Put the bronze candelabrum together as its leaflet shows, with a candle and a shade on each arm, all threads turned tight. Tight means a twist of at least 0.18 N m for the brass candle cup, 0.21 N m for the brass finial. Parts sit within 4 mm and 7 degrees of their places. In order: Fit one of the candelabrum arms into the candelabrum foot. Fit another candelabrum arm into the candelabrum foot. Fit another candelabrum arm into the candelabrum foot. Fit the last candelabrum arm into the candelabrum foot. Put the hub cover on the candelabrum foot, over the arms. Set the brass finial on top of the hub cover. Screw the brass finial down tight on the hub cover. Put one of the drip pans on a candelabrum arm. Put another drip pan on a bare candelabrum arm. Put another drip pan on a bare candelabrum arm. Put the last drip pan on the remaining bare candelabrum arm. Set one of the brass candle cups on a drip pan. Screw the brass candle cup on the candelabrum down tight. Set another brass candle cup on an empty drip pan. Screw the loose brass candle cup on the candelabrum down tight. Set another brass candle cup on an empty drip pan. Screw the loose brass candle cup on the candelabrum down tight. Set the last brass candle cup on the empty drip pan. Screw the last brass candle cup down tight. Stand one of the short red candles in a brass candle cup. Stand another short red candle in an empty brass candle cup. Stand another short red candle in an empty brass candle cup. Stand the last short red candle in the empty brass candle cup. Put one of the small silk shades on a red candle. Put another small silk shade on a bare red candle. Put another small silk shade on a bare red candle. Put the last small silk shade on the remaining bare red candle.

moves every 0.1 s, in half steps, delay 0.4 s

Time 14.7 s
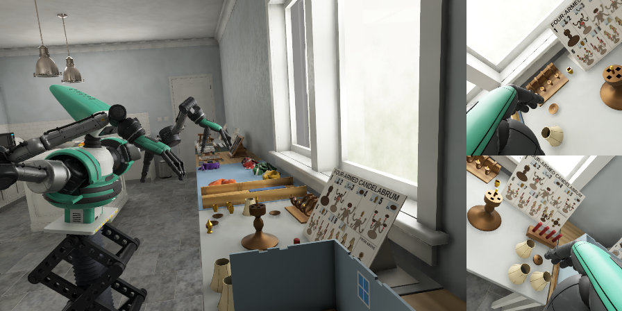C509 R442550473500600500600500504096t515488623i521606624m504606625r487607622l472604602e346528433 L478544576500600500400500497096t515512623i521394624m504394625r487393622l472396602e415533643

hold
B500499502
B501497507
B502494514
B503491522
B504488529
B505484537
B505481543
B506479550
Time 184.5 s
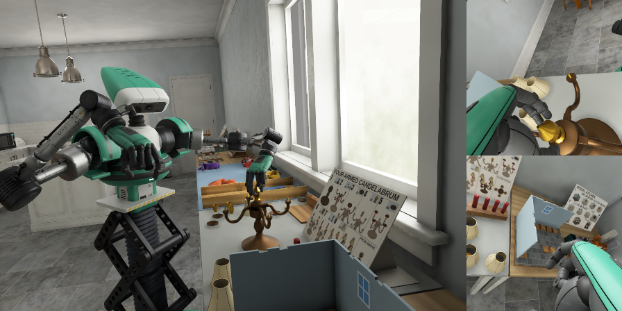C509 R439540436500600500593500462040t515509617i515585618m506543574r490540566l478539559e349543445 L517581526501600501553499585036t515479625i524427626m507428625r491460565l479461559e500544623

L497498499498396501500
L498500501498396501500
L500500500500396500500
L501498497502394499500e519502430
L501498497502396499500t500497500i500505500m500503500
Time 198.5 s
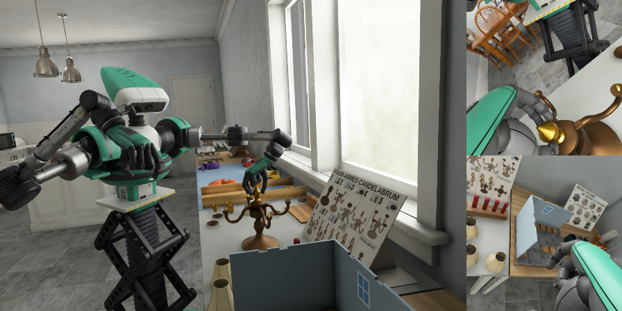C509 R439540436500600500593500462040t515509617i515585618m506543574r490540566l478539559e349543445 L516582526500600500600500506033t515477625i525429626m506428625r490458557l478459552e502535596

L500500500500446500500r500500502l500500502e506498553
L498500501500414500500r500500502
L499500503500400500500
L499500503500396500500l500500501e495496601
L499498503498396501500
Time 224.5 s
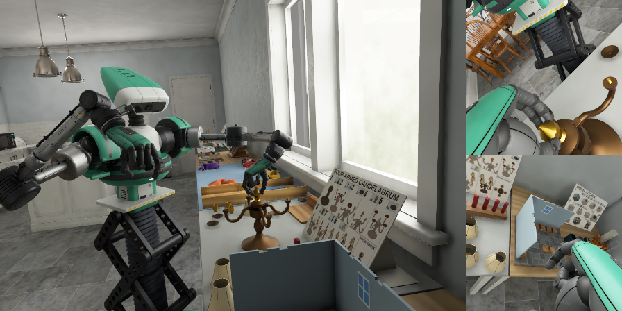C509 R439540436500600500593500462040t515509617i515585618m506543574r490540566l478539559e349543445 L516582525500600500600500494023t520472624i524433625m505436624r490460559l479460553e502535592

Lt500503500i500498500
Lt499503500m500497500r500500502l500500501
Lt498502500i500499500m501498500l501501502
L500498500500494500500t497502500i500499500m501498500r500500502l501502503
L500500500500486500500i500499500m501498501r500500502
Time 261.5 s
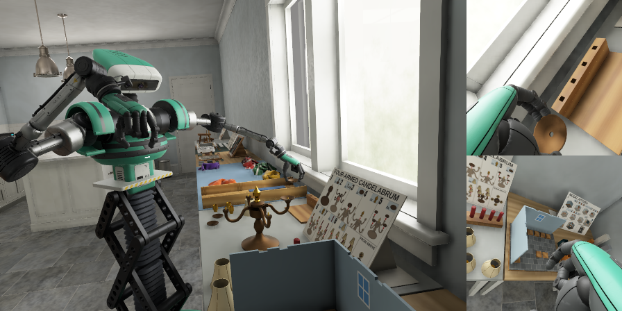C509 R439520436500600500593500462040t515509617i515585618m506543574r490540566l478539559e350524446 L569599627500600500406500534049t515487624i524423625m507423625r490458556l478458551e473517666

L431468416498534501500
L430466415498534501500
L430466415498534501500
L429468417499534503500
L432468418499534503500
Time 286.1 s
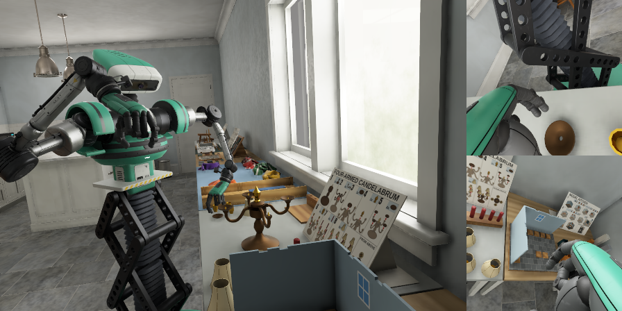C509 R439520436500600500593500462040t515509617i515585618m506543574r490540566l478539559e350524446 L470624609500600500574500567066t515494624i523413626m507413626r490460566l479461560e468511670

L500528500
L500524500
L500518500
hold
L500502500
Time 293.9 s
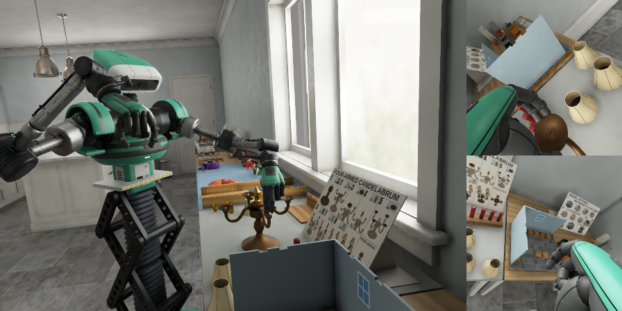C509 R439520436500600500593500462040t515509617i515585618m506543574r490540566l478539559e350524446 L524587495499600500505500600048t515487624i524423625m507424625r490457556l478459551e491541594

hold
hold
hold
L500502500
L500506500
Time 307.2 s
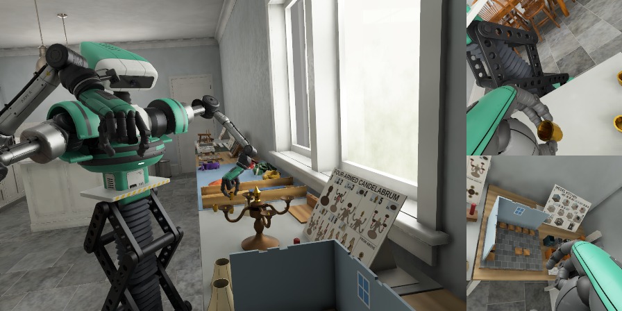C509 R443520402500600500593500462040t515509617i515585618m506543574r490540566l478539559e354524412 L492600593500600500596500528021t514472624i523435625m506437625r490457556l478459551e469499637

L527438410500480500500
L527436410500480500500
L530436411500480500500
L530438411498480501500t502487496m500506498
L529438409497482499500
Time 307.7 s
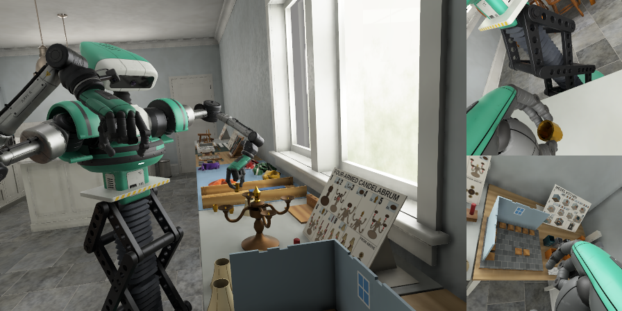C509 R443520402500600500593500462040t515509617i515585618m506543574r490540566l478539559e354524412 L499584570500600501590500544021t514472624i524435625m507436625r490457556l478459551e473507635

L529438409499480498500
L529440409500476500500
L529444406500474500500t501486496i499509498
L531458401500476500500t502485496m499507498
L531476398500478500500e543528417
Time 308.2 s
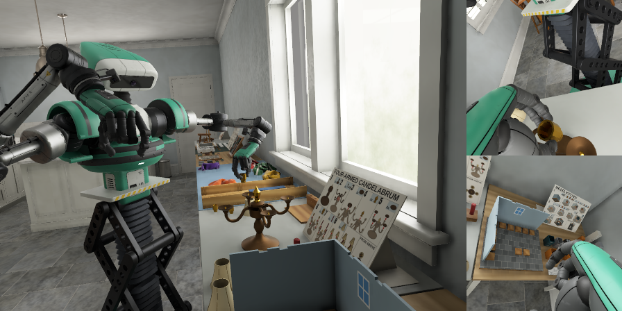C509 R443520402500600500593500462040t515509617i515585618m506543574r490540566l478539559e354524412 L507568546500600500581500559021t515472624i524435625m507436625r490457556l478459551e482522626

L533502397499482498500t502486496
L533522397499484498500
L531540401499484498500t501487497i498508498m500505498
L531546408501482497500t501488497
L527546420501482497500i499507498m500504498
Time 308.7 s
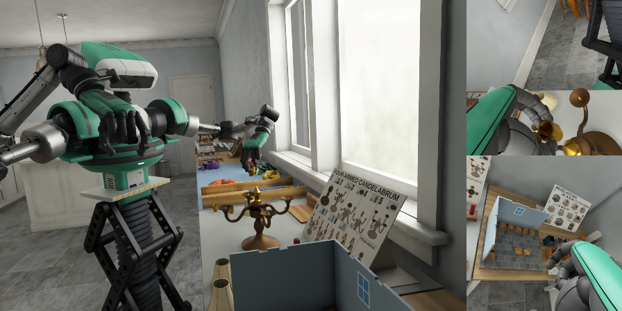C509 R443520402500600500593500462040t515509617i515585618m506543574r490540566l478539559e354524412 L515559521499600501567500574021t515472624i524435625m506437625r490457556l478459551e494532605

L522542435499484498500t501489497
L515538457
L510538475499496498500
L504536488
L503532498
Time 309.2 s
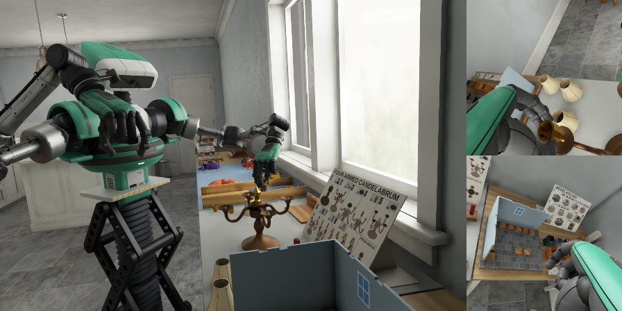C509 R443520402500600500593500462040t515509617i515585618m506543574r490540566l478539559e354524412 L523569498499600501556500583021t515472624i524435625m506436625r490457556l478459551e498537586

L501520502
hold
hold
hold
L498506501498500501500
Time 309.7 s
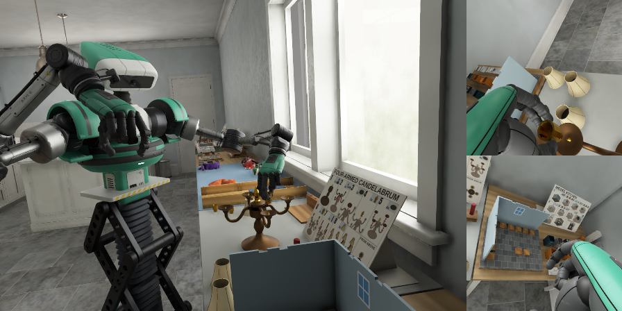C509 R443520402500600500593500462040t515509617i515585618m506543574r490540566l478539559e354524412 L524577495499600501554500584021t514472624i524435625m506436625r490457556l478459551e497540583

L498516501
L499522503499500503500
L499520503499500503500
L498518501
L500514500
hold
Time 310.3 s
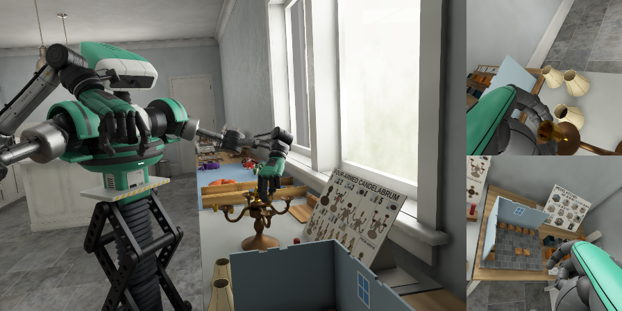C509 R443520402500600500593500462040t515509617i515585618m506543574r490540566l478539559e354524412 L524580495498600500554501584021t514472624i524435625m506436625r490457556l478459551e497541583

hold
hold
L498502501
L497504499
L499506498
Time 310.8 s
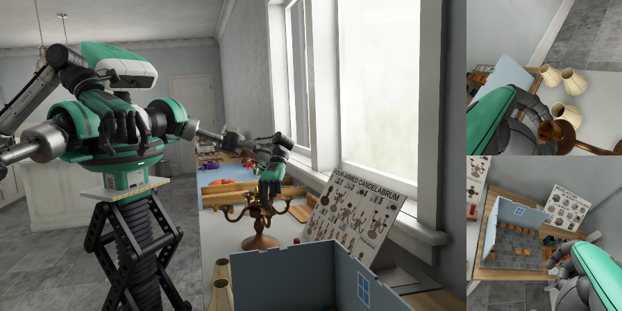C509 R443520402500600500593500462040t515509617i515585618m506543574r490540566l478539559e354524412 L524583495498600500554501584021t514472624i524435625m506436625r490457556l478459551e496542583

L500506500
L500508500
L498508501
L498508501
L501506502
L500504500
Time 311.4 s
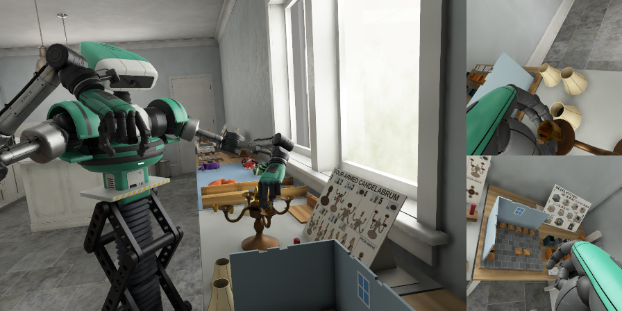C509 R443520402500600500593500462040t515509617i515585618m506543574r490540566l478539559e354524412 L524585495498600500554501584021t514472624i524435625m506436625r490457556l478459551e496543583

hold
Lt502488497i498508497m501504499
Lt502487497
Lm500504499
L500500500498506501500t502486497
L500500500498518501500t503485496
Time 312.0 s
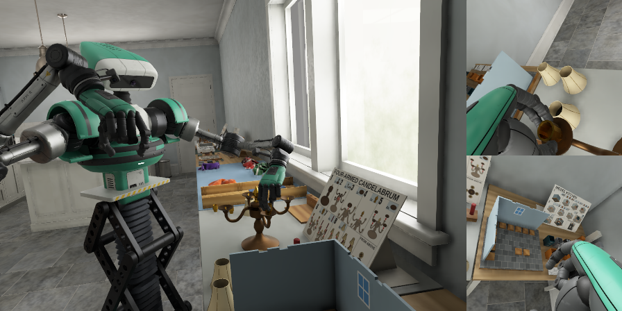C509 R443520402500600500593500462040t515509617i515585618m506543574r490540566l478539559e354524412 L524586495498600500554501584021t514472624i523435625m507436625r490457556l478459551e495543583

L500500500500542500500m500505498
L500502500502564499500t502486496e512478435
L500502500502576499500
L500500500500576500500t500490497i499507498m500503499
L501500502501556502500t500497500i500503500m500501500
L501500502501532502500t500501500i500499500m500499500
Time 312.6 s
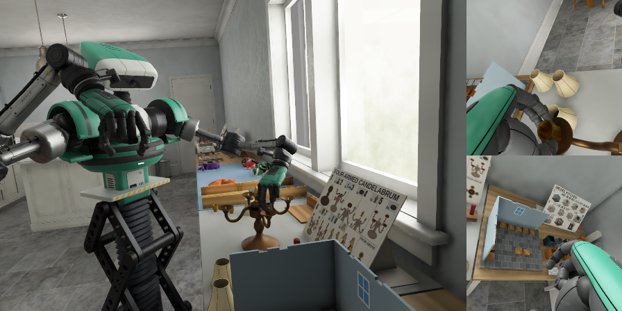C509 R443520402500600500593500462040t515509617i515585618m506543574r490540566l478539559e354524412 L524586495498600500575502566021t516472624i523434625m506436625r490457556l478459551e497541575

L501500502502514499500t500501500m500499500
Lt500502500i500499500m500498500
Lt500502500i500498500m500498500
Lt500505500i500496500m500494500r500501501l500501501
Li500495500m500493500r500501502l501502503
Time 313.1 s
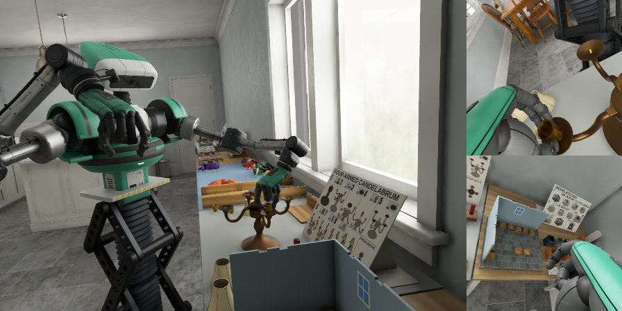C509 R443520402500600500593500462040t515509617i515585618m506543574r490540566l478539559e354524412 L523586495497600502595502530025t516473624i523432625m506435625r490457556l478459551e497537561

Lt499503500i500497500m500496500r500502506l500502505
L500500500498498501500i501500500r500501504
L498498501498492497500l500500502
L497496502497482495500r500500502l501500502
L497498502497450495500
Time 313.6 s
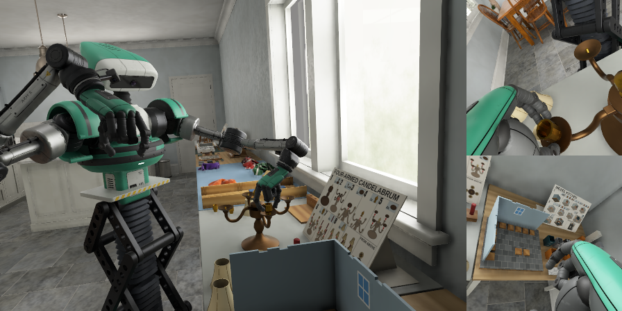C509 R443520402500600500593500462040t515509617i515585618m506543574r490540566l478539559e354524412 L524586495498600502596502529036t516478624i523427625m506427625r490459559l479461554e497537561

L498500501499416498500r500500502e497526593
L499500503500398500500r500500502l500500502
L498498501498396501500r500500502
L498498501498396501500r500500502
L499498498497394499500
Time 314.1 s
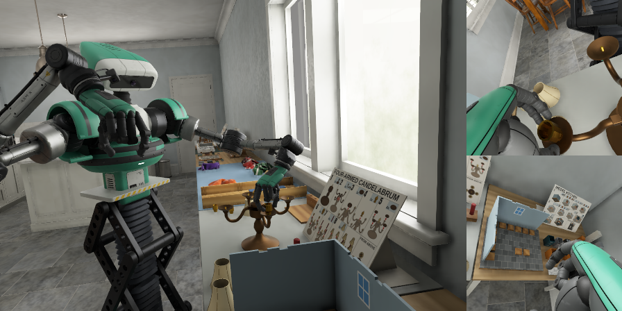C509 R443520402500600500593500462040t515509617i515585618m506543574r490540566l478539559e354524412 L523586495501600501580499560036t515478624i524428625m506427625r490459563l479461557e497541574

L499498498497394499500r500501501
L497500499498396501500
L497500499500398500500
L499500498500396500500
L501498497500396500500
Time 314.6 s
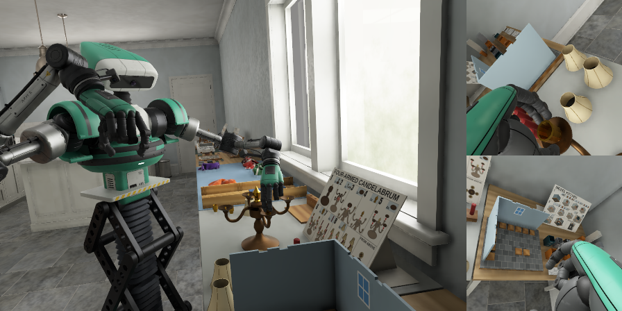C509 R443520402500600500593500462040t515509617i515585618m506543574r490540566l478539559e354524412 L523586495500600501499499600035t515478624i524428625m506427625r490459566l478461559e493543596

L502500499500394500500
L502500499502394499500e498532435
L500502500502396499500
L502500499502402499500
L500500500503414501500
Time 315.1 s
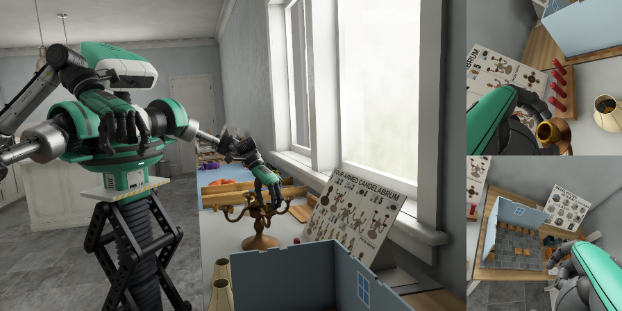C509 R443520402500600500593500462040t515509617i515585618m506543574r490540566l478539559e354524412 L523586495500600500420500560035t515478624i524428625m506427625r490460566l478461559e490549594

L500500500503442501500
L498500501503468501500
L498500501503486501500
hold
hold
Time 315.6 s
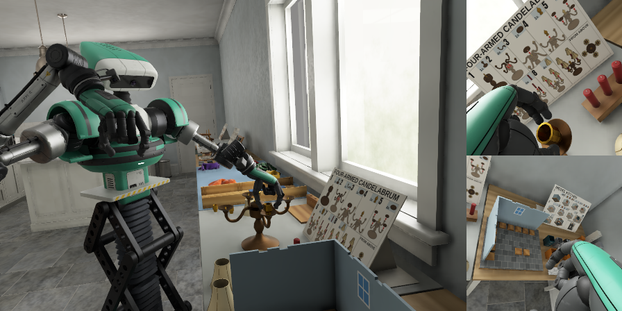C509 R443520402500600500593500462040t515509617i515585618m506543574r490540566l478539559e354524412 L524586495500600499401500486035t515478624i524428625m506427625r490460566l478461559e488555576

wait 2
L500500500
L498500501500492500500
L497500502500478500500
L497500502500468500500t500496500i500505500m500505500
L496500498500466500500e520472475
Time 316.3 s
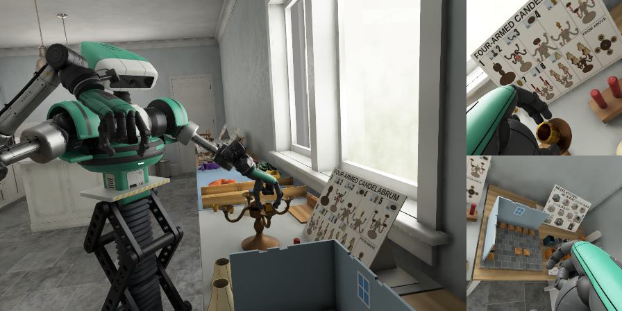C509 R443520402500600500593500462040t515509617i515585618m506543574r490540566l478539559e354524412 L523586495500600500402500480035t515478624i524428625m506427625r490460566l478461559e488556574

L500500500500472500500t500496500i500505500m500505500e537446488
L504498502500484500500t500497500i499500500m500501500
L502500503501498502500t500497500i500499500
L498500501501510502500t500501500i500501500m500501500
L498498501500536500500t500494499i500505499m500504499r500500499
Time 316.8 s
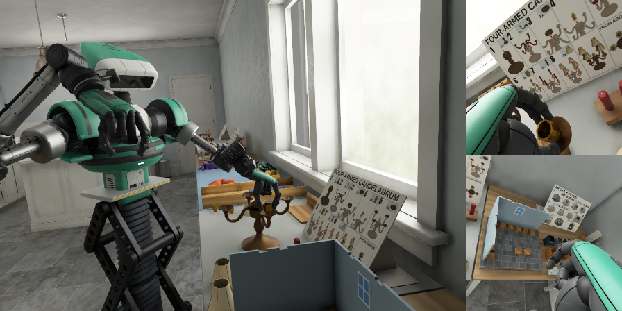C509 R443520402500600500593500462040t515509617i515585618m506543574r490540566l478539559e354524412 L523586495500600500409500459028t515475624i524432625m506431625r490460566l478461559e491551569

L498500501500572500500t501488497i499508499m500507498r500500497l501500497e516480571
L499500503500598500500t501484496i499509498m500508497
L499500503498606501500r500500497
L499500503498608501500t500485496i499509498m500508498r500500497l501499498
L498500501498610501500r500500497l501499498
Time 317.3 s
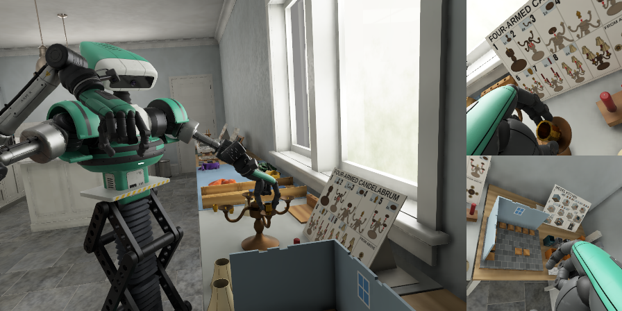C509 R443520402500600500593500462040t515509617i515585618m506543574r490540566l478539559e354524412 L523586495500600500404500472023t515472624i524434625m506434625r490460565l479461559e493548576

L498500501498608501500r500500497l500500498e500458569
L500500500498606501500t500487496i498508497m500507497r500500497l500500498
L500500500498602501500t500490497i498506498m500506498l500500498
L501500502498598501500t499491497m500505498r500499498l500499498e508476504
L501500502498596501500
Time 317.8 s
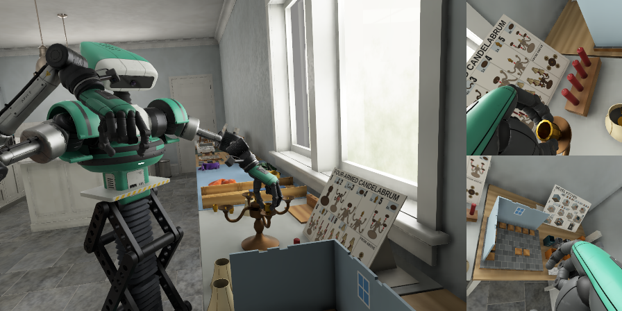C509 R443520402500600500593500462040t515509617i515585618m506543574r490540566l478539559e354524412 L523586496500600501421500562021t516471624i524435626m506435625r490460561l479460555e494539597

L503500501498598501500t500489497m500506498l500499499
L502500499498602501500t500487497i499508498m500507498r499499499l500499499
L502500499500604500500t500486496
L502500499501608502500t499486496r499499499
L502500499501608502500r500498499
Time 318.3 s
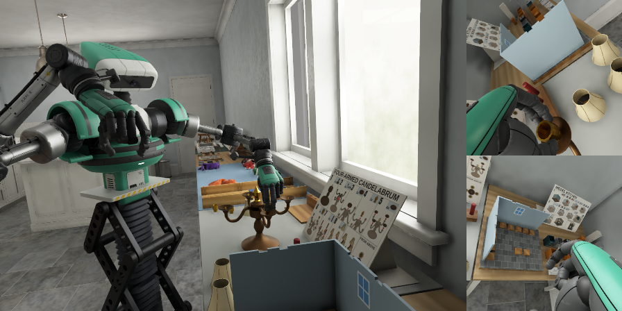C509 R443520402500600500593500462040t515509617i515585618m506543574r490540566l478539559e354524412 L523586496501600501499499600022t516471624i523435625m506435625r491459557l479459552e496535597

L500500500501608502500t499488497e509480386
L500500500500600500500
L500498500500586500500t499491498i499506499m500505499
L500500500503558501500t500497499i500502499m500502499
L500500500503532501500t500501500i500499500m500499500
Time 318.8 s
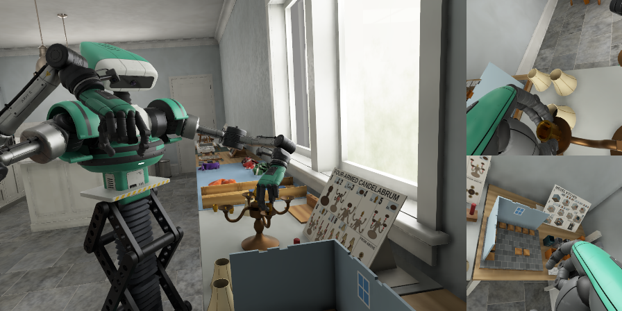C509 R443520402500600500593500462040t515509617i515585618m506543574r490540566l478539559e354524412 L523586495500600500580500560021t516471624i524435625m506435625r490458556l478458551e500535573

L500500500502514499500i500498500
Lt500501500i500498500m500498500
Lt500502500i500498500m500497500
Lt499505500i500495500m500494500r500501501l500501501
Lr500502504l501502503
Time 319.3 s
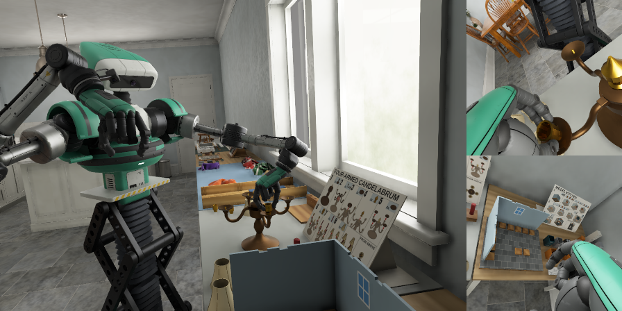C509 R443520402500600500593500462040t515509617i515585618m506543574r490540566l478539559e354524412 L523586495500600500600500509024t516473624i524433625m506434625r490457556l478459551e499531559

Ll500502505
L500498500500498500500r500501507
L500498500500492500500l500500502
L500498500500478500500r500500504l501500502e505498523
L500500500500444500500r500500502
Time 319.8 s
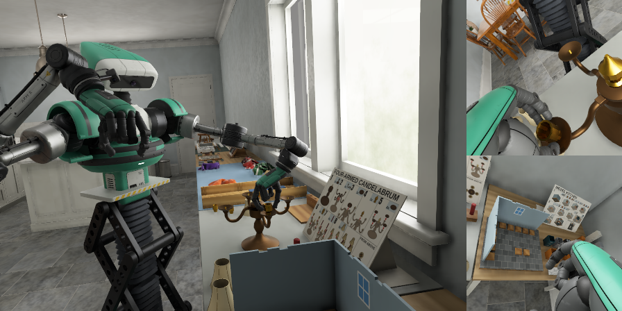C509 R443520402500600500593500462040t515509617i515585618m506543574r490540566l478539559e354524412 L523586495500600500600500508034t516477624i524428626m506428626r490459559l479460553e499531558

L501498502500412500500l500500502
L501500504498396501500r500500501l500500502
L501498504498394501500e496510618
L499498503498394501500
L497498499500394500500
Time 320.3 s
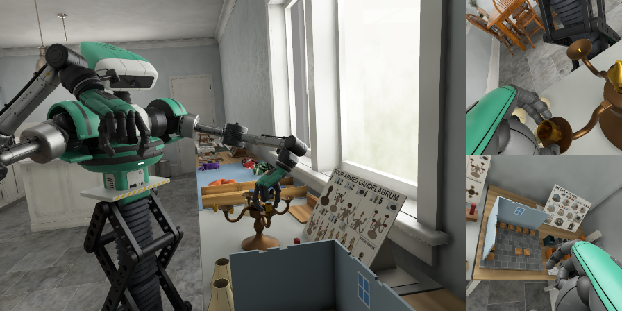C509 R443520402500600500593500462040t515509617i515585618m506543574r490540566l478539559e354524412 L523586495500600501594499535035t516478624i524428626m506427626r490460565l479461557e500533569

L497498499499396498500
L497498499497400499500
L496498501497406499500
L496500501498408501500
L497500499500404500500
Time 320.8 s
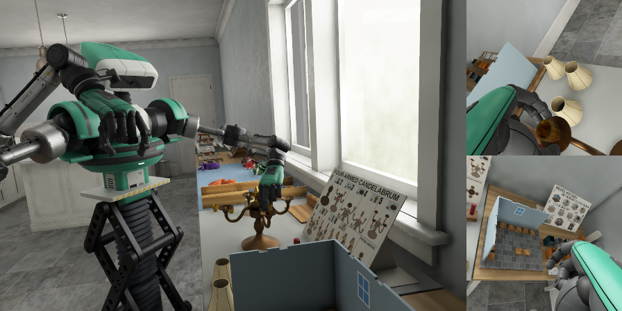C509 R443520402500600500593500462040t515509617i515585618m506543574r490540566l478539559e354524412 L523586496500600502527499596035t516478624i524428626m506427626r490459566l479461559e497533595

L499500498500398500500
L501498497500394500500
L502498499500392500500
L502500499502392499500
L502500499502392499500i500501500m500501500
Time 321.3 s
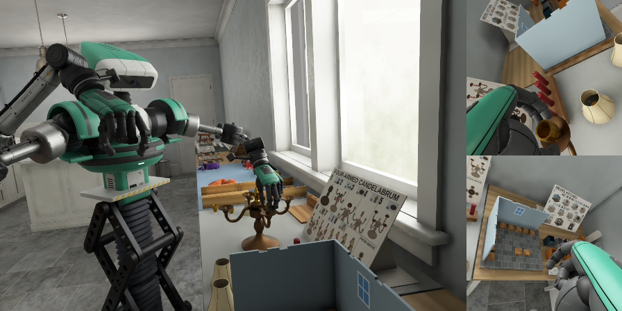C509 R443520402500600500593500462040t515509617i515585618m506543574r490540566l478539559e354524412 L523586496500600501444499583035t516478624i524428626m506427626r490459566l479461559e496534599

L502500499502398499500t499496500i500506500m500506500e497528404
L500500500503406501500
L498500501503428501500i500506500m500506500
L498500501503458501500t500497501i500504500m500504500
L498500501t500497501m500501500
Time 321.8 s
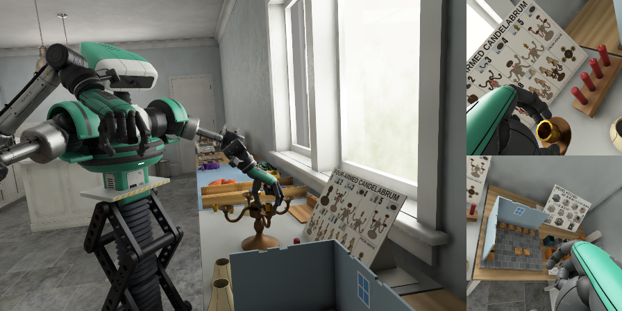C509 R443520402500600500593500462040t515509617i515585618m506543574r490540566l478539559e354524412 L523586495500600498400500503035t515478624i524428626m506428626r490459566l479461559e496543581

L498500501503504501500t500499500m500502499
L498500501503536501500t501494498i499504499m500505498r500500499
L498500501501574502500t501489497i499507498m500508497r500500497l501500497
L499500503500600500500m500507498e512470595
L499500503498608501500m500506498r500500497
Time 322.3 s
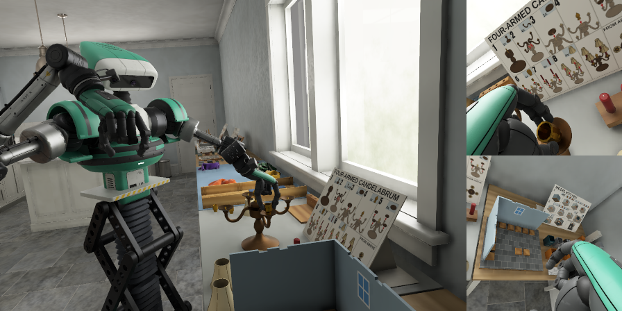C509 R443520402500600500593500462040t515509617i515585618m506543574r490540566l478539559e354524412 L523586495500600499408500462024t515474625i524435626m506434626r490459566l479461559e494546571

L498500501498608501500m500505498r500500497l501500498
L498500501498608501500t499491497l500500498
L498500501498608501500i499505499r500500497l500500498e497462562
L499500503498604501500t498492498m500505499l500500498
L501498502498600501500t499490497i499506498m500506498r500499497l500499498e505466518
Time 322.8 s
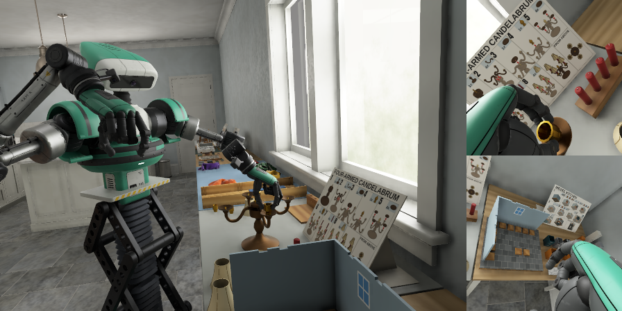C509 R443520402500600500593500462040t515509617i515585618m506543574r490540566l478539559e354524412 L523586495500600500406500533022t516473624i524436625m507436625r490460562l479461556e496539592

L501498502498596501500t499489497i499507498l500499498
L503500501498596501500r500499498
L503500501498598501500l500499499
L503498501498602501500r499499499
L503500501500606500500
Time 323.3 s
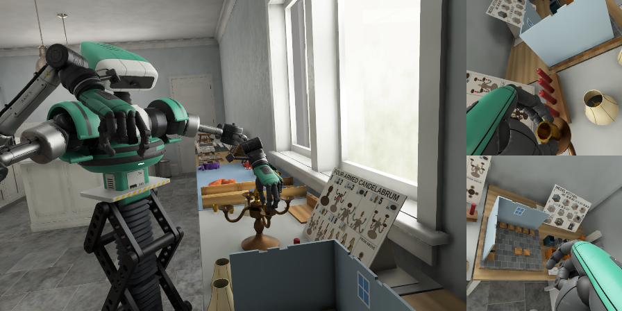C509 R443520402500600500593500462040t515509617i515585618m506543574r490540566l478539559e354524412 L523586495500600501470499595022t516472624i524436625m507435625r490459558l479460553e496531600

L502500499501608502500
L502500499501608502500i498507498r500499499l500499499
L502500499501608502500e506480381
L502498499500600500500
L502498499502584499500t499492498i499505499m500504499
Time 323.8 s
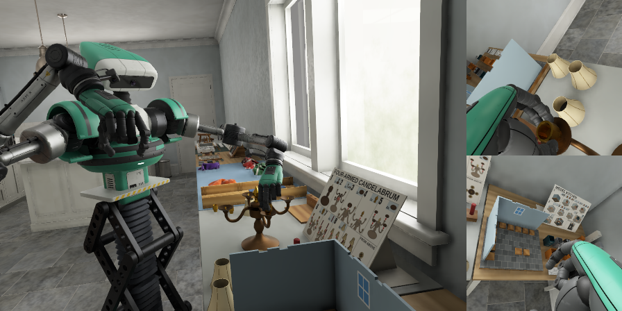C509 R443520402500600500593500462040t515509617i515585618m506543574r490540566l478539559e354524412 L523586495501600500556500583022t516472624i525436625m507435625r490458557l478459551e499534583

L502498499503556501500t499498500i500502500m500501500
L502498499503530501500t500501500i500499500m500499500
Lt500501500m500499500
L501500502500504500500t500502500i500499500m500498500
Lt500503500i500498500m500498500
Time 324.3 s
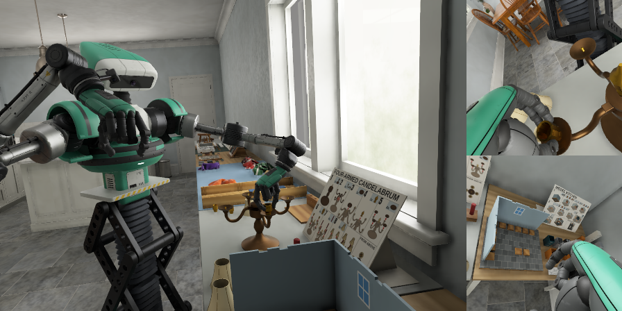C509 R443520402500600500593500462040t515509617i515585618m506543574r490540566l478539559e354524412 L523586495500600499599500513022t516472624i524435626m507435625r490457556l478458550e499530559

Lt500505500i500494499m500494499r500501502l500501501
Lr500501504l501503503
Lt499502500m500497500l500501504
L497498499500498500500i499499500r500501506l500501503
L497498499500492500500l501501505
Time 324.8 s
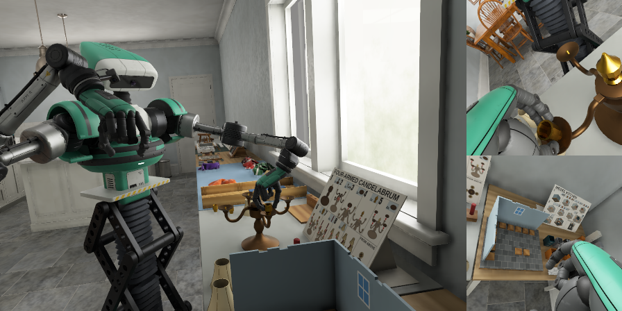C509 R443520402500600500593500462040t515509617i515585618m506543574r490540566l478539559e354524412 L523586495500600500600500505028t516475624i524432626m507432626r490457556l478458550e499530557

L498498501500478500500r500501505e506498524
L498500501500446500500r500500502l501500504
L501500502500412500500r500500502l500500502
L502500503500394500500
L499498503498392501500e499508618
